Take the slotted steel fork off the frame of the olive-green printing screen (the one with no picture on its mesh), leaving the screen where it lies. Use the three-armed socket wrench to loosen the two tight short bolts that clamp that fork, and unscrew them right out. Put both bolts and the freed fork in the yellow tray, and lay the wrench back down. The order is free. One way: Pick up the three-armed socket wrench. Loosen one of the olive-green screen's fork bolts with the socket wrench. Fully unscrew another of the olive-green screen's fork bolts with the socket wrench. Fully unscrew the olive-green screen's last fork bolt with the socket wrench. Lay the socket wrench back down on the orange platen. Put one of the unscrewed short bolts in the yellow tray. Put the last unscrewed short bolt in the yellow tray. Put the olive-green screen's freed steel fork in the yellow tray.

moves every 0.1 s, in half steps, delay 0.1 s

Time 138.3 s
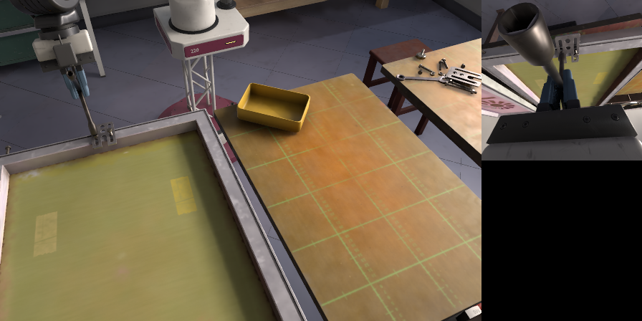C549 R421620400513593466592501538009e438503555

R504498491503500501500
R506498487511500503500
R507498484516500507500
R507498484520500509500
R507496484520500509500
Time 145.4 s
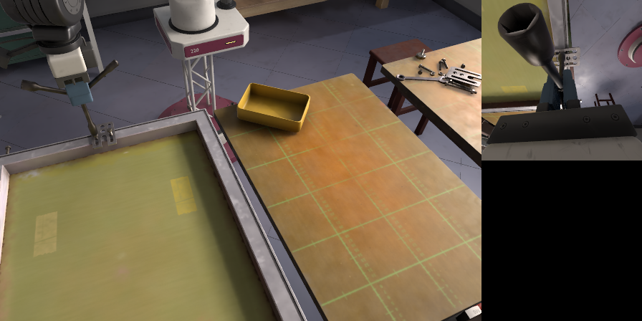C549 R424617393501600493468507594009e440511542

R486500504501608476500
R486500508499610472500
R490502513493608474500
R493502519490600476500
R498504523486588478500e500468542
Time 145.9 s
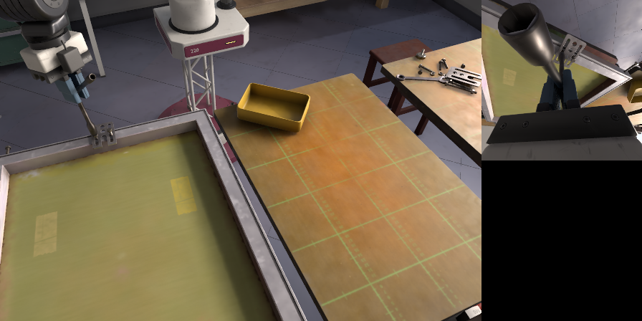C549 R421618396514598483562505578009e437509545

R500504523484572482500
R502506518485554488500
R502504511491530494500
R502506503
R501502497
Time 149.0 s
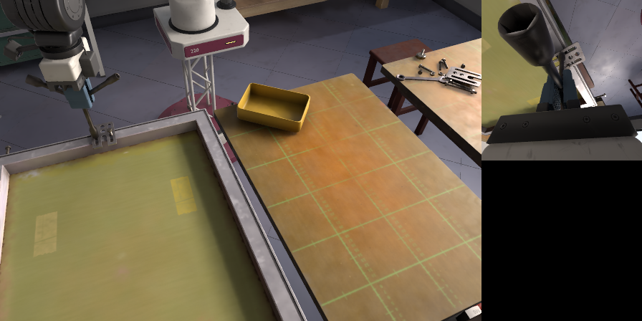C549 R424619393501600493490507599009e440511541

R500498500497404507500
R500498500498404508500
R500500500500404507500
R500500500499406506500
R500500500497406507500
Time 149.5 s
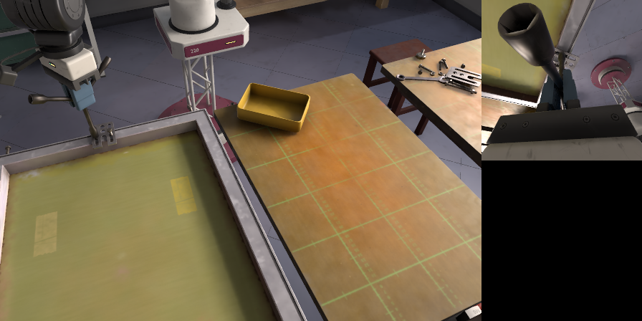C549 R424619393501600493416505555009e440511541

R500498500497404507500
R500498500499404506500
R500498500499404506500
R500498500497404507500
R500498500497406507500
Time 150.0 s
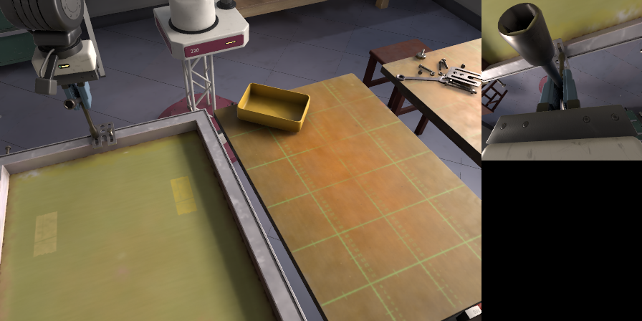C549 R424619393502600493405500469009e440511541

R500498500497406507500
R500500500499404506500
R500500500499404506500
R500500500497404507500
R500498500497404507500
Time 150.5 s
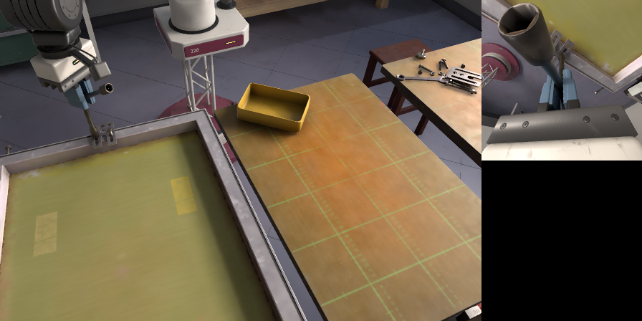C549 R424619393503600493464495407009e440511541

R500500500498406508500
R500500500498406508500
R500498500499404506500
R500498500499410506500
R500500500499424506500
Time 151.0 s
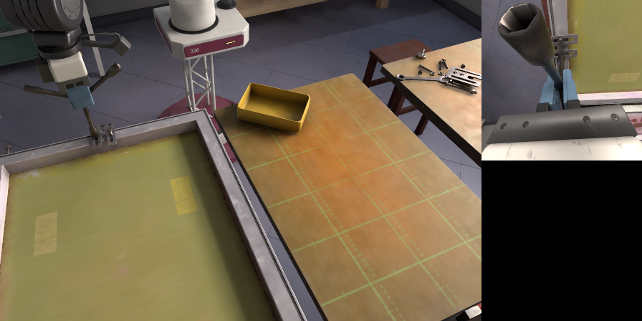C549 R424619393503600494551493414009e440511541

R500496500499446503500
R500488500500478500500
R501484502500508500500
R501490502502530499500
R500496500501548497500
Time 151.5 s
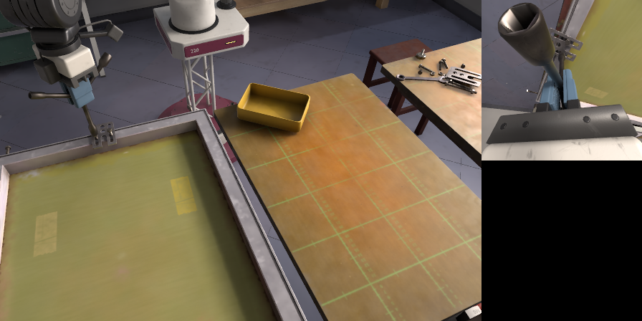C549 R424617393502600494578494438009e440511541

R500498500501568494500
R500498500501584494500
R500500500501592494500
R500498500501594494500
R500498500503596493500
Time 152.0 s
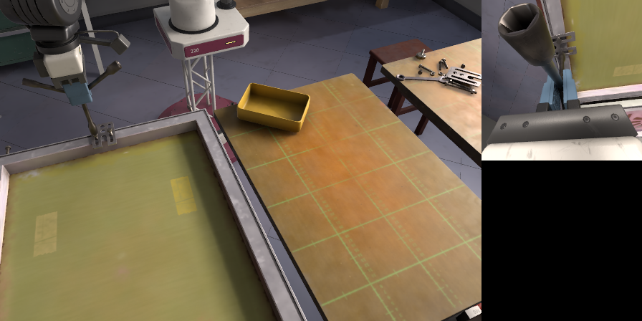C549 R424617393503600494524493403009e440511542

R500498500503596493500
R500500500501596494500e500492500
R500498500501594494500
R500500500500594493500
R500498500500594493500
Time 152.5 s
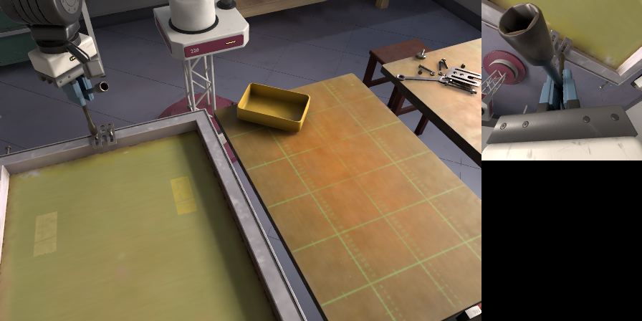C549 R424617394502600493439496421009e440510542

R500498500503592493500
R500498500503592493500
R500498500501592494500
R500500500501594494500
R500500500501594494500
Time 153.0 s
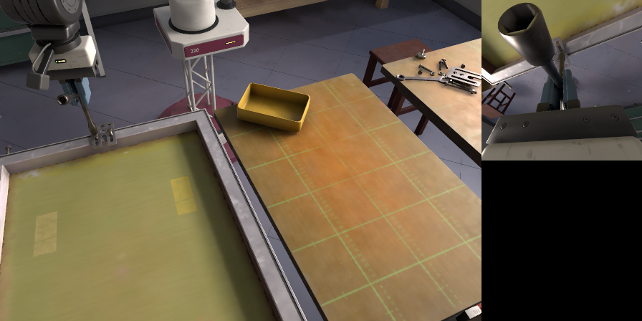C549 R424617394502600493400502496009e440510542

R500500500501592494500
R500498500500592493500
R500498500500594493500
R500500500503594493500
R500500500503592493500
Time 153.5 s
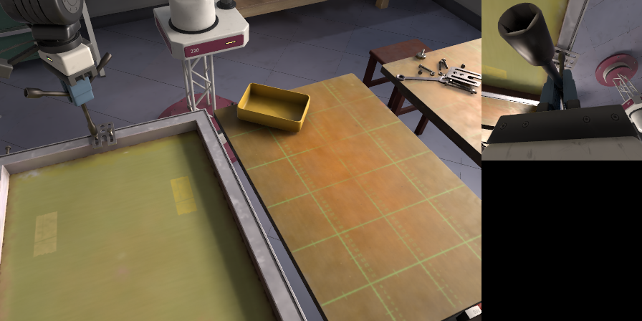C549 R424617393501600492433507574009e440510542

R498500501502596492500
R490500504503602482500
R487502506500608474500
R486500511497610472500
R488500515493606474500
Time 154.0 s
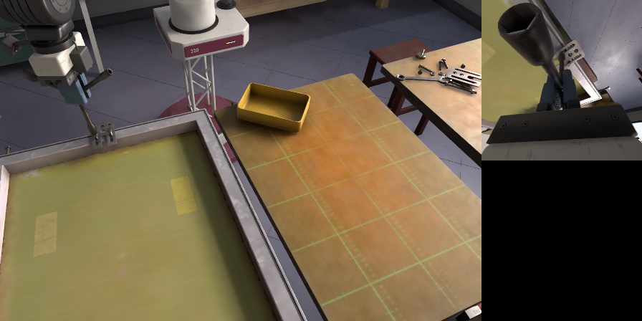C549 R422617394508599492520506598009e438510542

R493502519490598476500
R499504522487586480500
R501506521485570483500
R502504518485550488500
R501504509491524494500
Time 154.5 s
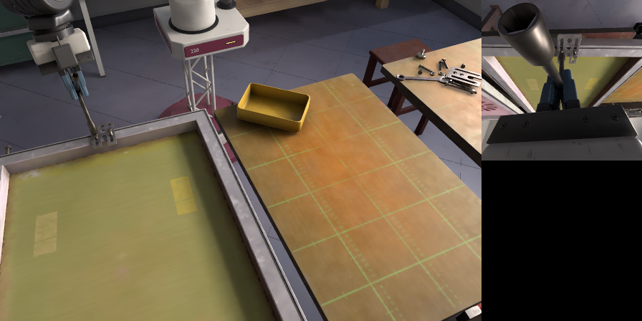C549 R421619399514595471588501548009e437504553

R501506502497506499500
R502502496
R503498493503500501500
R504498488509500504500
R507498484516500507500
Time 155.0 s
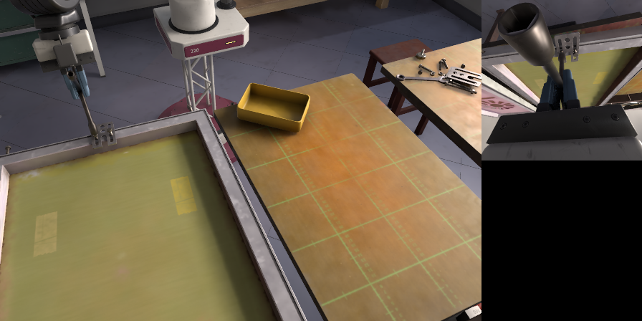C549 R421619399513593467593501538009e438504555

R507498484520500509500
R507498484520500509500
R505498485519500507500
R503500486519500507500
R504502488519500507500
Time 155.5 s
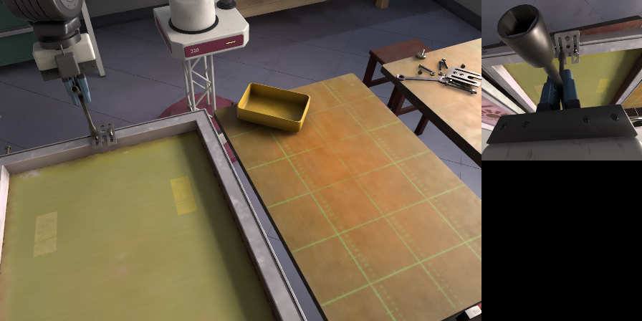C549 R423619395506598483593501538009e439508546

R505502490519500507500
hold
R502500499
hold
hold
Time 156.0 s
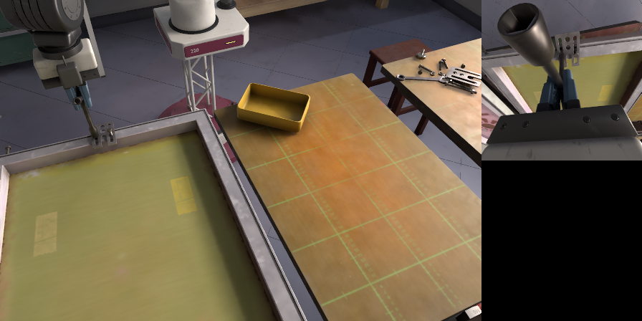C549 R424619393502600494592501538009e440511540

R500498500499478503500
R500498500499454503500
R500498500499434503500
R500500500499420506500
R500500500499412506500
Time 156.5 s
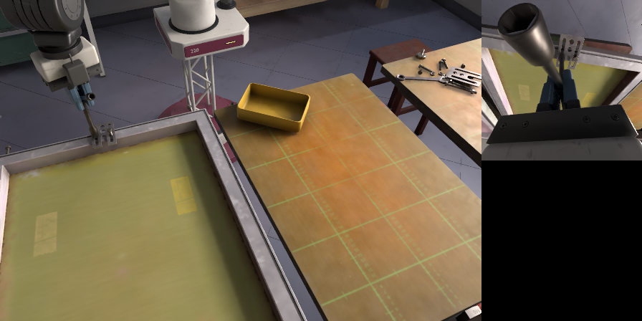C549 R424619393501600494572503570009e440511540

R500498500499408506500
R500498500497406507500
R500498500497404507500
R500500500499404506500
R500500500500404507500
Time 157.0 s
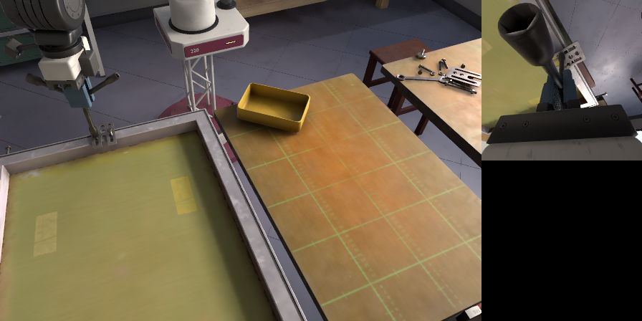C549 R424619393501600493493507599009e440511541

R500500500498404508500
R500500500499406506500
R500500500499406506500
R500498500499404506500
R500498500497404507500
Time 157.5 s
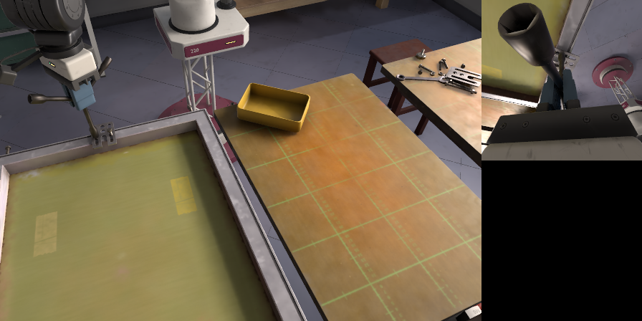C549 R424619393501600493418505556009e440511541

R500498500497404507500e499492498
R500498500499404506500
R500500500499406506500
R500500500497406507500
R500500500498404508500
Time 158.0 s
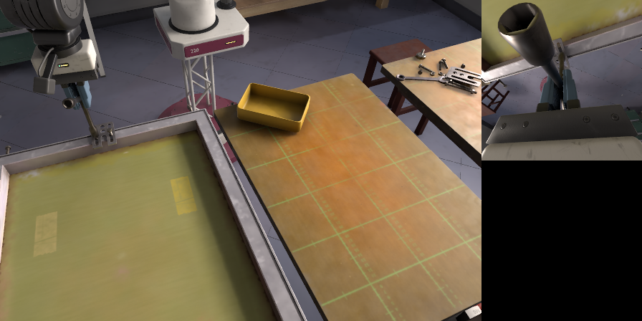C549 R424619393502600492404500471009e440510541

R500500500500404507500
R500500500499404506500
R500498500497406507500
R500498500497406507500
R500498500499404506500
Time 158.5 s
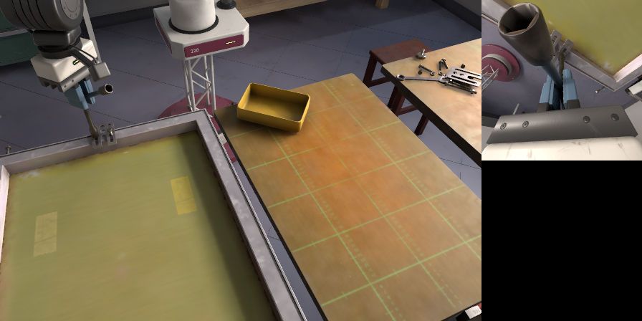C549 R424619393503600493454495411009e440510541

R500498500499404506500
R500498500497404507500
R500498500497404507500
R500500500499406506500
R500500500499416506500
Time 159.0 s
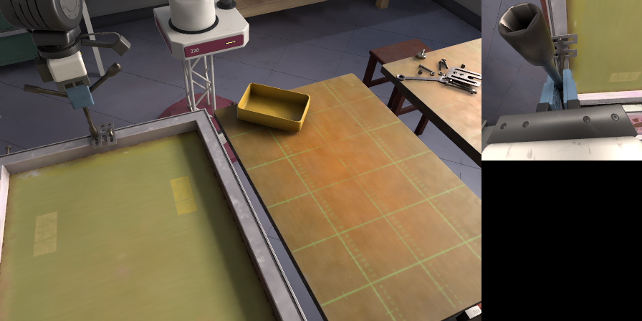C549 R424619393503600494549493413009e440511541

R500500500499430506500
R500492500499458503500
R501486502500490500500
R501486502500518500500
R500492500501536497500
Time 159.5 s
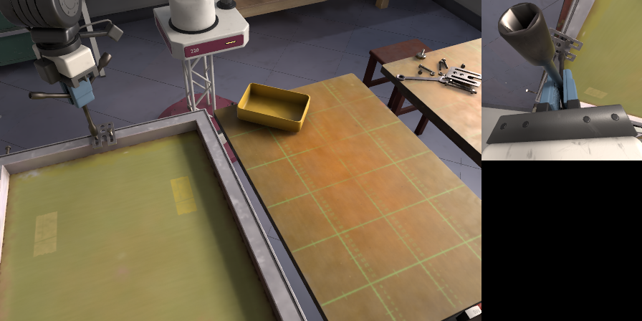C549 R424617393502600494579494439009e440511541

R500496500501556494500
R498498501501576494500
R500498500501588494500
R500500500501594494500
R500498500503596493500
